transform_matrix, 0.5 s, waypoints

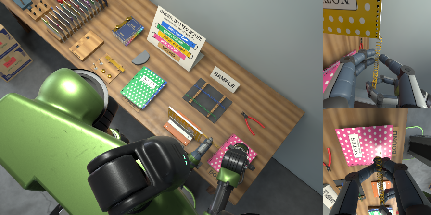R 390 -150 144, 0 0 -100, -100 4 0, 0, tips 0 0 142, 12 1 145, -12 1 145. L 384 -30 162, 99 -4 -15, 14 -3 99, 7, tips 0 13 144, 12 -12 146, -12 -12 146. Base. Camera 46 -53 1336, 26 23 -94, 65 -76 -1
right matrix: -0.036 -0.999 0.000 0.390 -0.999 0.036 0.004 -0.150 -0.004 0.000 -1.000 0.144; gripper: 0.000; thumb: 0.000 0.000 0.142; index: 0.012 0.001 0.145; middle: -0.012 0.001 0.145
left matrix: 0.046 0.144 0.988 0.384 0.999 -0.030 -0.043 -0.030 0.023 0.989 -0.145 0.162; gripper: 0.007; thumb: 0.000 0.013 0.144; index: 0.012 -0.012 0.146; middle: -0.012 -0.012 0.146
base: 0.000 0.000 0.000

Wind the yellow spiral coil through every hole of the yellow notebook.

right matrix: -0.036 -0.999 0.000 0.389 -0.999 0.036 0.004 -0.149 -0.004 0.000 -1.000 0.144; thumb: 0.000 0.016 0.132; index: 0.012 -0.015 0.137; middle: -0.012 -0.013 0.137
left matrix: 0.040 0.750 0.660 0.386 0.999 -0.047 -0.007 -0.028 0.026 0.659 -0.751 0.165; gripper: 0.000; thumb: 0.000 0.004 0.141; index: 0.012 -0.005 0.143; middle: -0.012 -0.005 0.143
